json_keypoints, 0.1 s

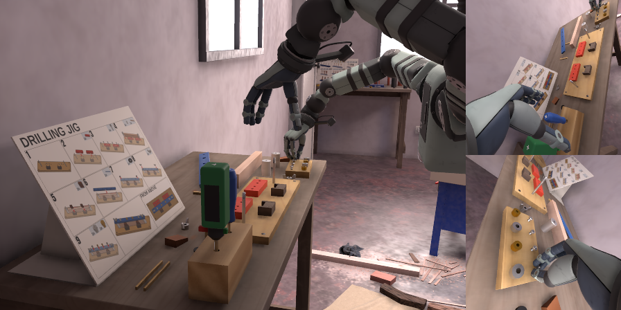R 488 -443 37, 0 1 -100, 66 75 0, 5, tips 13 29 104, 20 45 106, 6 49 105, -8 34 54. L 413 322 285, -1 0 -100, -86 51 1, 81, tips 13 10 103, 18 -89 104, 3 -89 105, -11 -90 102. Base. Camera 251 1181 432, 26 -94 -23, -96 -27 0
{"right": {"points": [487.7, -443.8, 156.7, 479.5, -452.4, 36.6, 495.9, -433.7, 36.8], "thumb": [12.8, 29.3, 104.4], "index": [20.4, 44.6, 105.6], "middle": [5.6, 48.8, 104.8], "ring": [-8.3, 33.8, 53.8]}, "left": {"points": [414.1, 321.8, 405.1, 370.0, 347.7, 285.5, 456.7, 296.8, 284.7], "thumb": [12.6, 10.3, 103.3], "index": [17.7, -89.0, 104.3], "middle": [3.4, -89.5, 105.3], "ring": [-10.6, -90.1, 102.1]}, "base": [0.0, 0.0, 0.000]}

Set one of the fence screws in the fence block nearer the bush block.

{"right": {"points": [487.6, -443.5, 158.8, 480.1, -451.2, 38.7, 495.0, -434.3, 38.8], "thumb": [12.9, 31.1, 104.0], "index": [19.9, 43.8, 104.8], "middle": [5.5, 48.6, 104.4], "ring": [-8.3, 33.8, 52.8]}, "left": {"points": [414.4, 321.6, 405.1, 370.1, 347.4, 285.5, 456.9, 296.5, 284.7]}, "base": [0.1, 0.0, 0.000]}
